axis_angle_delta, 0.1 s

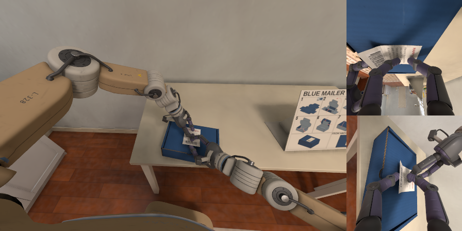R 394 0 890, 59 65 -48, 63 1 78, 14, tips 0 -17 146, 0 13 146. L 465 8 876, 6 -51 -86, 99 11 0, 15, tips 0 15 146, 0 -16 146. Base. Camera 98 17 1378, 66 15 -74, 22 -98 0

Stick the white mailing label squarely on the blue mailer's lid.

right position: -0.7 0.1 0.2; rotation: 0.51 0.36 0.78 0.3; gripper: 1.8; thumb: 0.0 -0.1 -0.1; index: 0.0 0.1 0.0
left position: -0.1 0.1 -0.8; rotation: 0.76 0.65 0.07 0.6; gripper: 1.8; thumb: 0.0 0.3 0.2; index: 0.0 -0.1 0.2
base: 0.0 0.0 0.0
